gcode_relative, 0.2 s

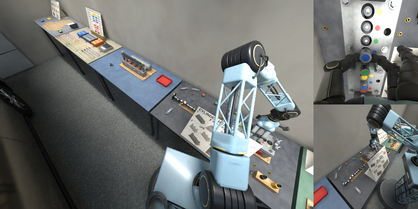R 570 -352 137, -3 -8 -100, -93 36 0, 29, tips 0 -28 175, 30 95 176, 0 24 178, -30 95 176. Base. Camera 9 230 938, 54 20 -82, 35 -94 0

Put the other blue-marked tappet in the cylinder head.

G91 G1 X0.4 Y0.0 Z-4.4 A-0.5 B0.1 C0.0 S14.1
